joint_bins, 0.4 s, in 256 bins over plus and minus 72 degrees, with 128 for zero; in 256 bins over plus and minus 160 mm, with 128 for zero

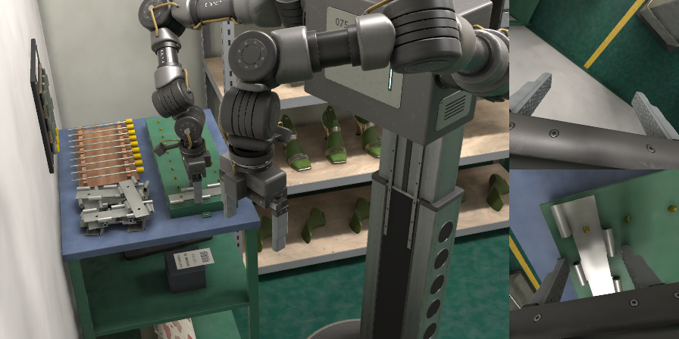R joints 68 66 -117 119 -50 -29 -18, 302 -407 49, 0 0 -100, -45 -89 0, 71. L joints 121 14 -123 79 -72 34 151, 600 186 415, 0 0 -100, 0 100 0, 110. Torso joints 883. Base. Camera 1184 882 1105, -54 -64 -54, -75 66 -2

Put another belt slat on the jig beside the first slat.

130 129 129 131 125 128 129 166 128 128 128 129 128 128 128 255 128 128 128 128
